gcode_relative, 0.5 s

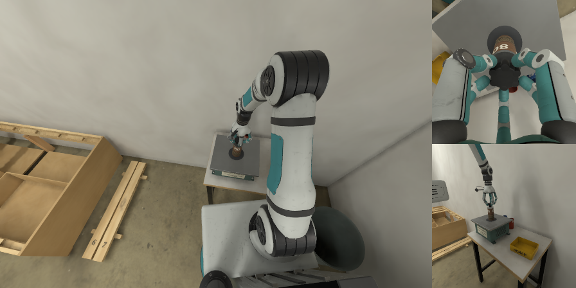R 554 -2 304, -1 0 -100, 99 -13 -1, 47, tips 0 -30 147, 30 -10 147, 19 26 147, -20 26 147, -30 -10 147. Base. Camera 15 180 1061, 57 -5 -82, -9 -100 0

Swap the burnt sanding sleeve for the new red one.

G91 G1 X0.3 Y-0.3 Z4.0 A0.3 B-0.3 C20.7 S27.1
M100 (thumb) 0.0 14.9 -6.7
M100 (index) -16.8 5.9 -9.8
M100 (middle) -9.8 -13.9 -9.2
M100 (ring) 11.1 -15.2 -10.6
M100 (little) 17.3 6.5 -10.0
